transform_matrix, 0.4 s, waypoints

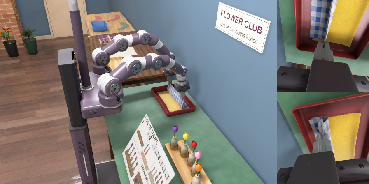R 593 23 103, 12 5 -99, -99 -4 -12, 2. L 581 249 102, 5 1 -100, -100 -3 -5, 3. Base. Camera -45 -1320 1074, 19 82 -53, 97 -25 -3
right matrix: 0.041 -0.992 0.122 0.593 -0.998 -0.035 0.047 0.023 -0.043 -0.124 -0.991 0.103; gripper: 0.002
left matrix: 0.035 -0.998 0.046 0.581 -0.999 -0.035 0.009 0.249 -0.008 -0.047 -0.999 0.102; gripper: 0.003
base: 0.000 0.000 0.000

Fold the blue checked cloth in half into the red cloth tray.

right matrix: 0.037 -0.999 0.035 0.545 -0.999 -0.036 0.018 0.021 -0.017 -0.036 -0.999 0.061; gripper: 0.000
left matrix: 0.035 -0.999 0.003 0.531 -0.999 -0.035 0.004 0.247 -0.004 -0.003 -1.000 0.061; gripper: 0.006
